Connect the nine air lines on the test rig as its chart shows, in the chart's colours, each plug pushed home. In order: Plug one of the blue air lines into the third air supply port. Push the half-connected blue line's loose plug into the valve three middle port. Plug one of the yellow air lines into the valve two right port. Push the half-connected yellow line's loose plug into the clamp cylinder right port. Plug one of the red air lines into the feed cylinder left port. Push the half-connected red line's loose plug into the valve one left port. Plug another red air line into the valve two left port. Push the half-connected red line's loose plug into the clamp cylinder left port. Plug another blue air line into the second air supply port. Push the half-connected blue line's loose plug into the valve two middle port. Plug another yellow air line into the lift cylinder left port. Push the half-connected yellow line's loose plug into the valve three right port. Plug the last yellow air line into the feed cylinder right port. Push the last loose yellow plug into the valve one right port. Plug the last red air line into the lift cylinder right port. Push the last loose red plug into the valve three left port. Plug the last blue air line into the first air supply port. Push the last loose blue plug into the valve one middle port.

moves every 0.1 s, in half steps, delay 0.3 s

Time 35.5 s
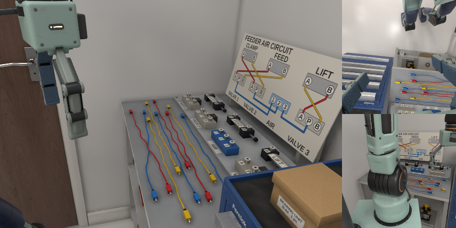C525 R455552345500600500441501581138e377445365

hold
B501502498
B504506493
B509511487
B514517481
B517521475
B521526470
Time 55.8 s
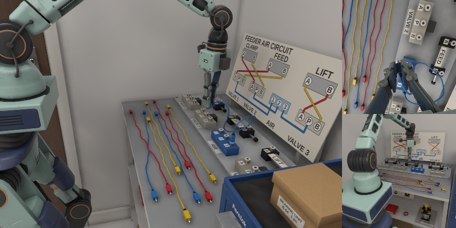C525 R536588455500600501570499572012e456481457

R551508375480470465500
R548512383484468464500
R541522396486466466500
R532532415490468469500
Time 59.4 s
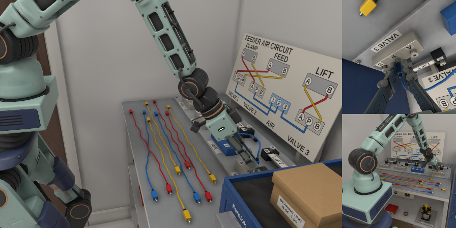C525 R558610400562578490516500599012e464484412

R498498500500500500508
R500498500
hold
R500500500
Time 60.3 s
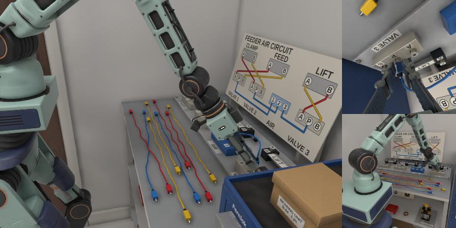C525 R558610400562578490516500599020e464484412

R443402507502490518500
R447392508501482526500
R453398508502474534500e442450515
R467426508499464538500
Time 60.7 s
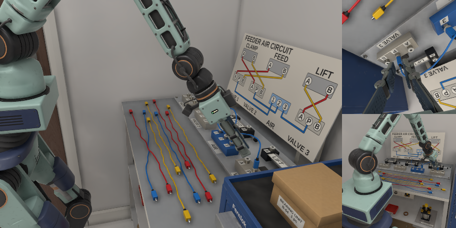C525 R549597401557582493513500599020e456474413

R478462512498454536503
R485488508496448532500
R487502510494446530504
R490508513491448527500
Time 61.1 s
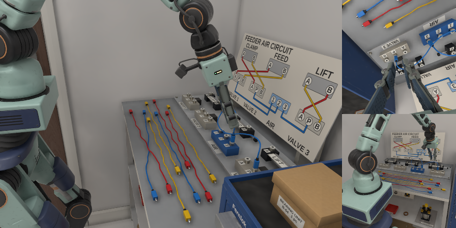C525 R540578403536593503490501599020e444462415

R490510513487450525500
R490514515483450524500
R492520515481450524500
R492526515477452523500
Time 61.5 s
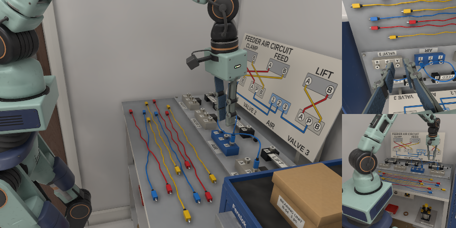C525 R537578405515599507456500590024e450468412

R492530515475454521500
R492534517474456519500
R490538517470456517500
R490540517468456514500
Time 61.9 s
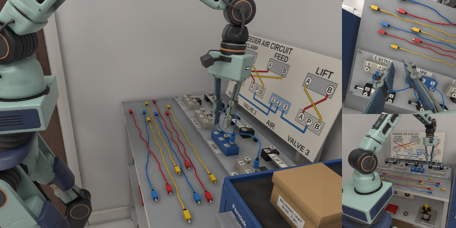C525 R535583409494600492423500564024e458476417

R488544517466458514500
R488548517465458510500
R488550517465458506500
R488552519463460504500
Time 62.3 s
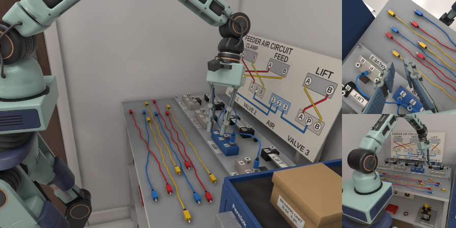C525 R533591412488594467406500534024e464483428

R486554518462460501500
R486552516464460498500
R486548514466462496500
R486542512472468495500
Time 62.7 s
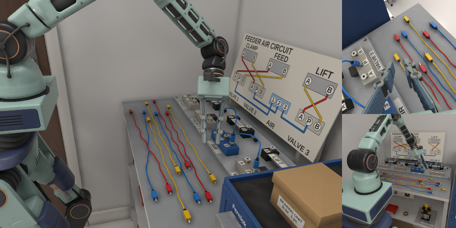C525 R531602416498580440400500503024e466489444

R491532511480478496500
R496516503490488497500
R498504500
R498500500500500500500
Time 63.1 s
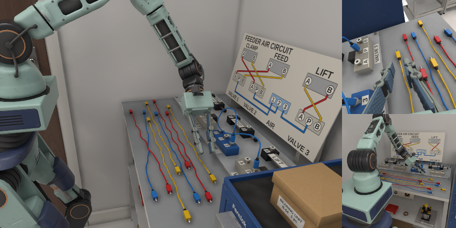C525 R528612419518564425403500477024e464496462

hold
R500502498
R507508475
R514516451500500500496
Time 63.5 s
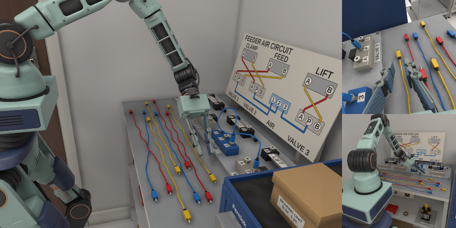C525 R527613420521561424404500474024e463498466

R518524436
R516530433
R512534447
R508532469
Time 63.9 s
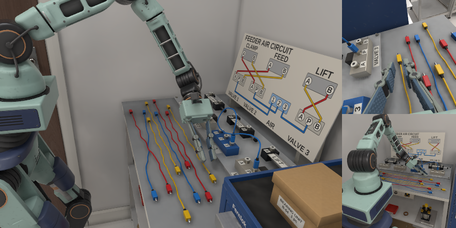C525 R529616412521561424404500474020e465500464

R504520486
hold
hold
R500500502500502500480
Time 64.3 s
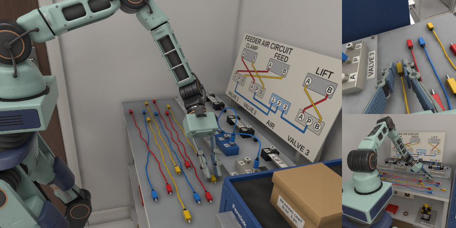C525 R532623403520561424403500474020e469506460

hold
R500500500500500500500
hold
hold
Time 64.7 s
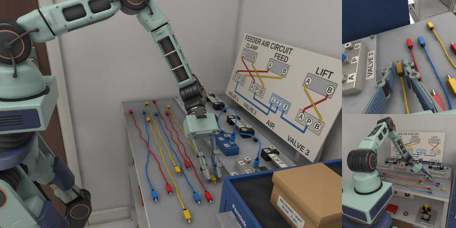C525 R532623402520561424403500475018e469507460

hold
hold
hold
R502470502502502500500
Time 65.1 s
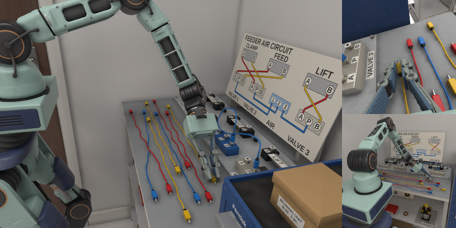C525 R532623402520561424403500474012e469507460

R501438508506504501500
R503420525520516504500
R507418541533528508500
R510422552541534507500
R509428556544536503500
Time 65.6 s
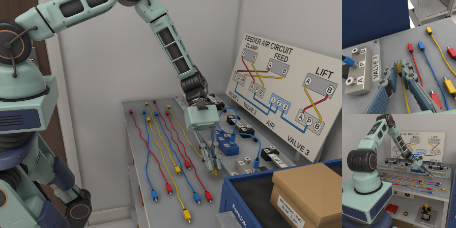C525 R532614404518564426403500477012e468501458

R507430559546536501500
R507434557546536500500
R507440559545538495500
R505444563543540491500
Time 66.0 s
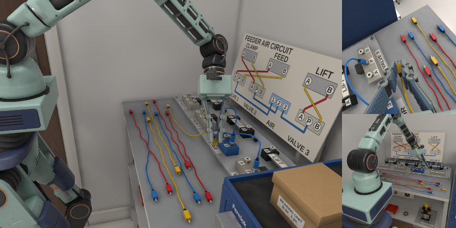C525 R534597416500585447400501502012e465487443

R504452565542540489500
R504458571542540485500
R503470573538540482500
R501476577535542480500
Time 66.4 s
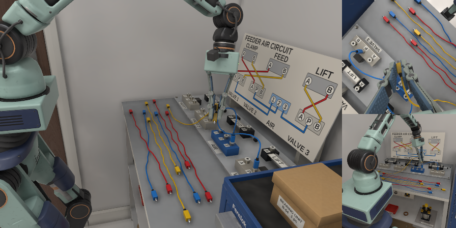C525 R535584429494597478405501531012e461479432

R500486583533544478500
R500492583529544477500
R502498587527544475500
R501504589523544473500
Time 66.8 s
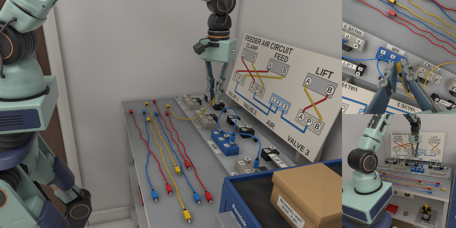C525 R536578446507600506419502559012e454471427

R501518589520542470500
R502532581518538470500
R502558567516532470500
R502576549512526471500
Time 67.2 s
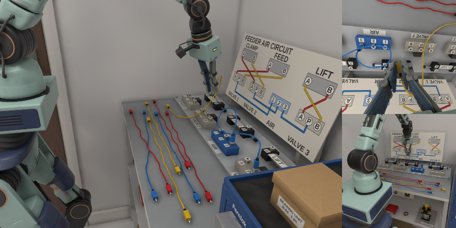C525 R536578465531593519444502583012e446463431

R503574529507516477500
R502560514504508484500
R501534506
R500512500
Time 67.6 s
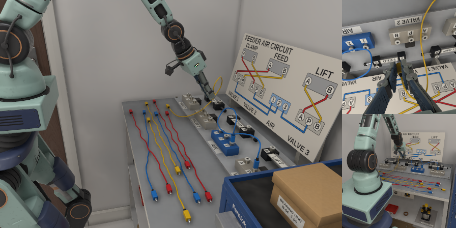C525 R537591478554582519464502593012e445465444

R500500500500500500500
hold
hold
R500518500
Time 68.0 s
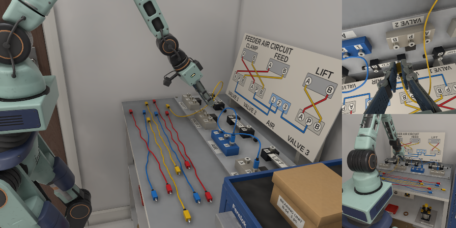C525 R537597479559579519467503594012e448470449

R500534502
R500542502
R500538500
R498530500
R500522500
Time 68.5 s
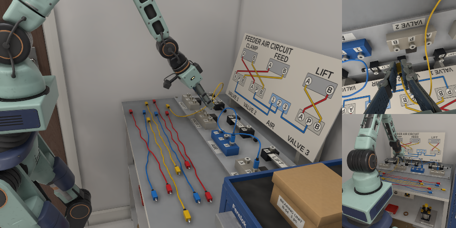C525 R537600479559579519467503594012e450472450

R500522498
R500524498
R500530500
R500536500
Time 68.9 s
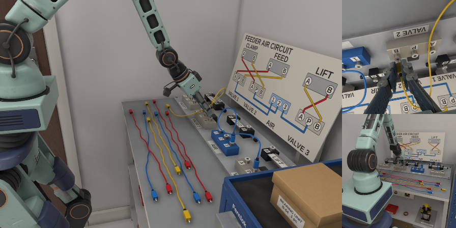C525 R537607480559579519467503594012e454476451

R500534500
R500524500
R500512500
R500500500
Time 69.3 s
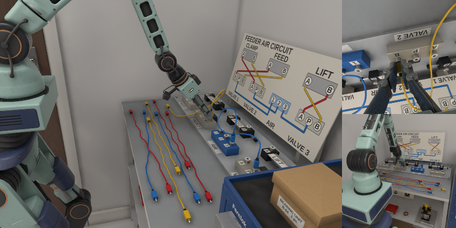C525 R537610479560577519467502594012e457479451

R500496500
hold
hold
R500498500500500500510
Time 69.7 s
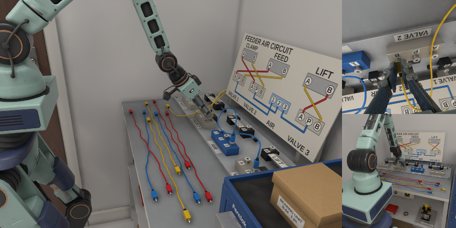C525 R537610479559578519467502594012e456478451

R500498500500500500508
hold
hold
hold
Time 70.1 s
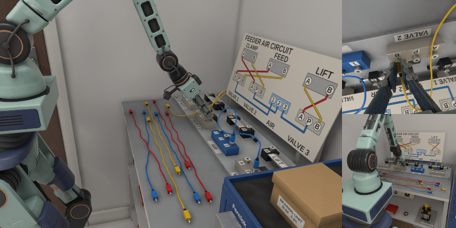C525 R537610479559579519467502594014e456478451

hold
R483474494500502504500
R463446488497504508500
R450418484494506515500
R445404485493508525500
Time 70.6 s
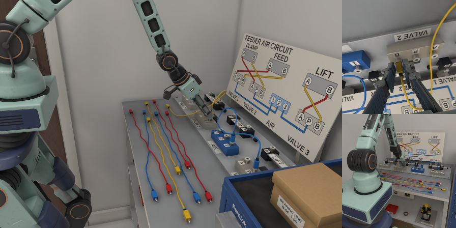C525 R537610479559579519467502594020e456478451

R451394492492516537500
R458398499493524545500
R466422516493534545500
R475458527495542544503
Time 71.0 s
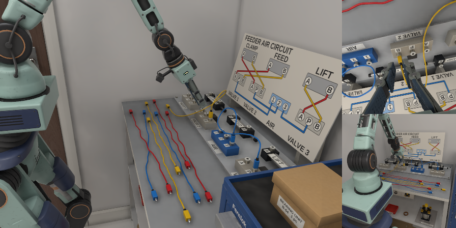C525 R527594476550585514470502595020e440464451

R483486538497544540500
R487500543500548536504
R487506543502548534500
R487510543506546533505
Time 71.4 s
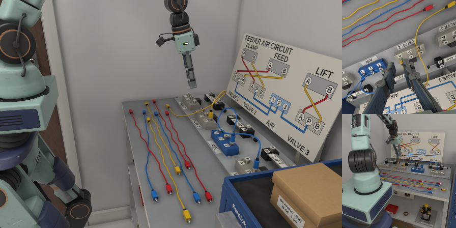C525 R519577479522598502494499600020e432462459

R487518541512546534500
R485524541516546532500
R485532542518544532500
R485540542520542533500
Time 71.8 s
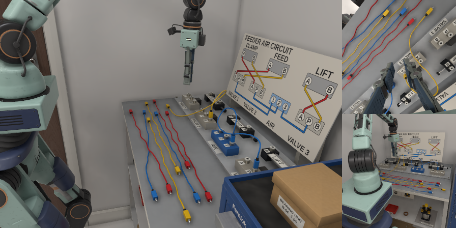C525 R516578489495600501530500595025e442473467

R485552542524542531500
R483558540529542530500
R481566540531540526500
R481572540533538524500
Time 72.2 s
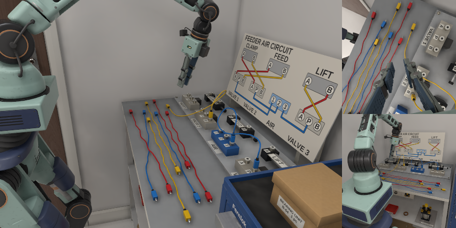C525 R513584498474595519560501580025e453483466

R481578542536536522500
R481578540534534518500
R484566530529528513500
R487548521521522509500
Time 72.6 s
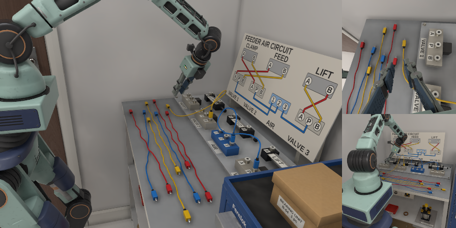C525 R509599507465580548581500558025e462493460

R493526511512512503500
R498508502
hold
hold
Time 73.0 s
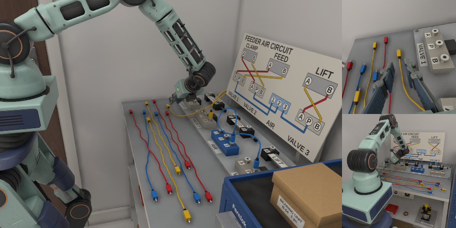C525 R505613514469563571592500540025e470503453

R489510525500504500500
R476518549500508500495e490502529
R468526563500508500500
R473528559498508500500
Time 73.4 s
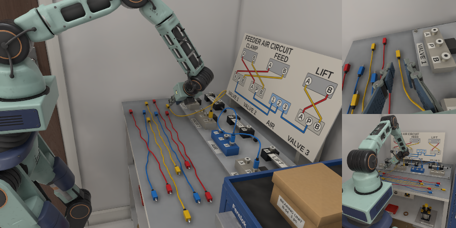C525 R505614514470562572592500539025e471503453

R480532546500506500500
R486532533
R494522513500502500500
R500506504
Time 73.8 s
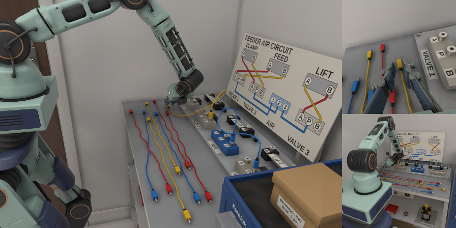C525 R500619526474562574594500533020e469504459

R502500500500500500480
R500502500500500500500
hold
hold
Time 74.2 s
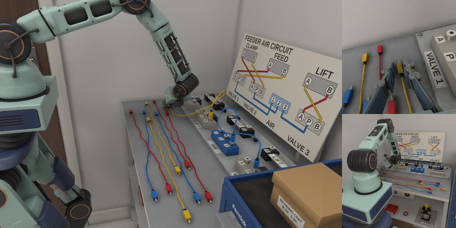C525 R498624531475562574595500532020e469508461

R500500500
hold
hold
hold
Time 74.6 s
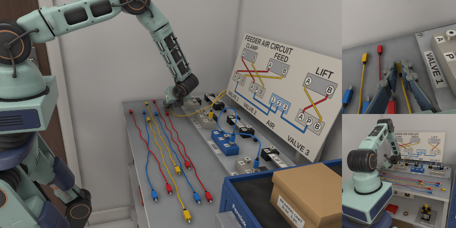C525 R498624531475562574595500532012e469508461

R502472500498498500500
R506442501494494497500
R516426502483482492500
R524432503473468489500
R532436504468460484500
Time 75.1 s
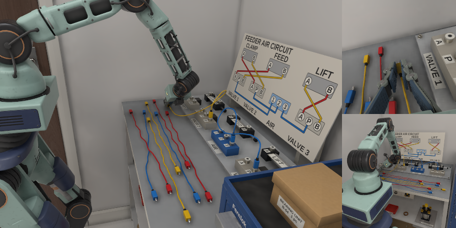C525 R498620531475563574595500533012e469506461

R534444504466460480500
R532448504467460476500
R532450504469460474500
R532450502471460472500
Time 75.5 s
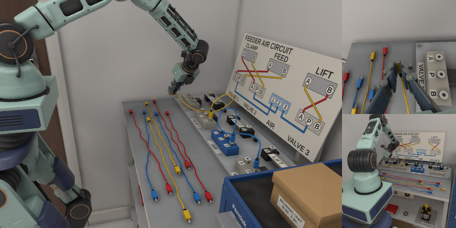C525 R504605531467579552584499554012e461498468

R530452502473460471500
R530454502478460469500
R532456500480458467500
R536460498482458466500
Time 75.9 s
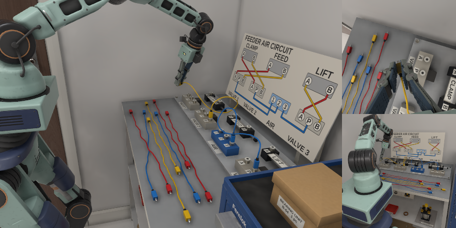C525 R511593532473594523564500577012e456500477

R539464497484460464500
R545466495488458462500
R549470494492458463500e460464517
R559480491494458463500
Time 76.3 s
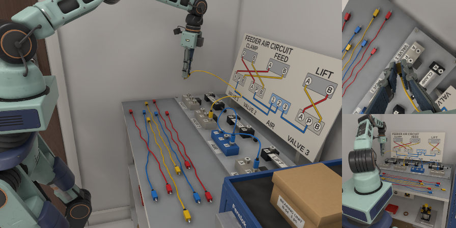C525 R517585532491599504540500592012e450500483

R566488490496458463500
R574496487500458464500
R580504485504458466500
R576520487508458467500
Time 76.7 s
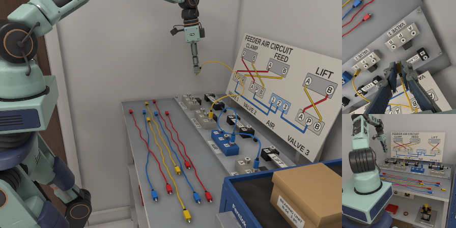C525 R531578530522598499504500600012e442493486

R568538486508460469500
R552558486510464471500
R538572488511468477500
R525570491508474483500
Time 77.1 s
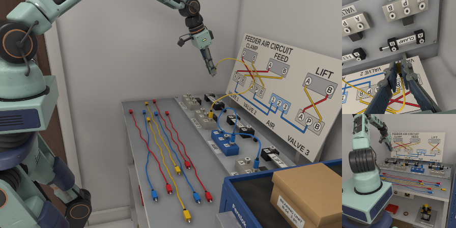C525 R547580527544589512472500596012e442488482

R515556494507482489500
R504530497505490495500
R500510498
hold
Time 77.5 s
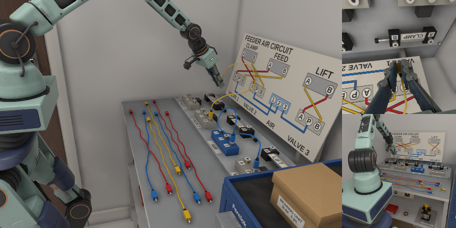C525 R555595525553580528452502587012e451489474

hold
R498518500
R498534502
R500540502
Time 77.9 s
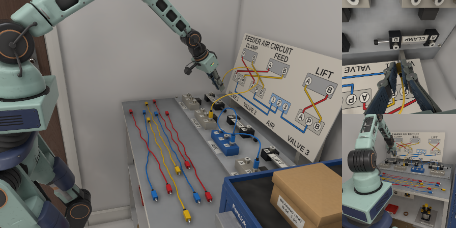C525 R555597525553579530449501586012e455490470

R500536500
R498532498
R500524500
R500522500
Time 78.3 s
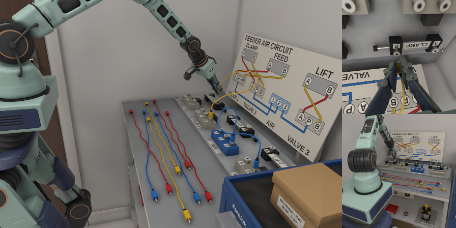C525 R555604525553579530449501586012e457493471

R500524500
R498532500500500500500
R498538500
R500538500
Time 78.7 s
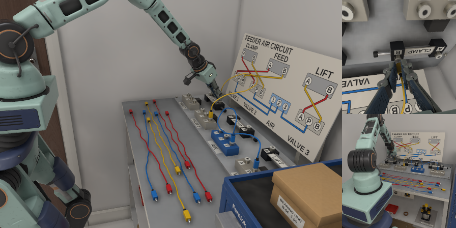C525 R555609525554578531449501586012e458497471

R500530500
R500514500
R500500500
R498498500
